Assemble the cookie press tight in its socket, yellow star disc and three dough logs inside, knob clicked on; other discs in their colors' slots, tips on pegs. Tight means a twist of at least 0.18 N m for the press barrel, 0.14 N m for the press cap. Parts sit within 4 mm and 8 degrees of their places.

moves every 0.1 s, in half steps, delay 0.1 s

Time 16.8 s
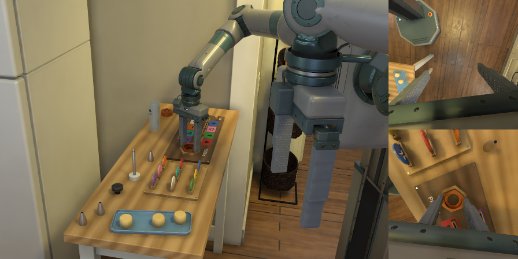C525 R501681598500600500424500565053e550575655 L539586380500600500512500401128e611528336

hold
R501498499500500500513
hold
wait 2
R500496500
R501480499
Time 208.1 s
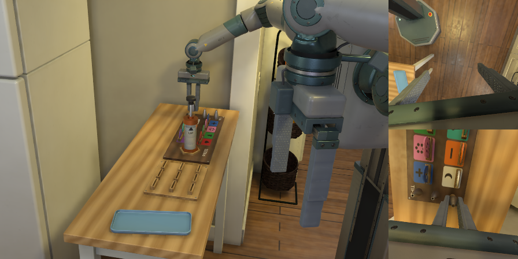C525 R503677679500600500402500518021e574567662 L539586381500600500512500401128e611527336

hold
hold
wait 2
R503498497
R503498495
hold
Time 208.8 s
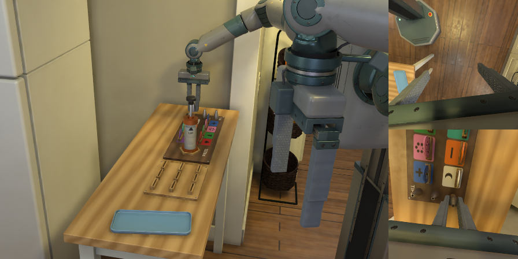C525 R503677679500600500402500518021e575567662 L539586381500600500512500401128e611527336

hold
hold
hold
R501506499
R501514501
R501526501
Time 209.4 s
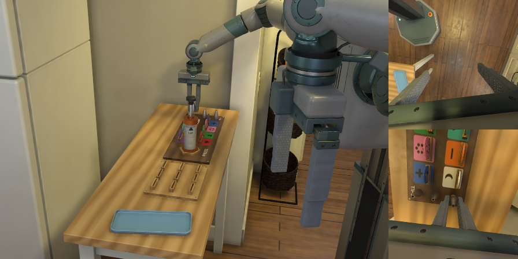C525 R503678679500600500402500518021e574567662 L539586381500600500512500401128e611527336

R501532501
R501526499
R501516499
hold
hold
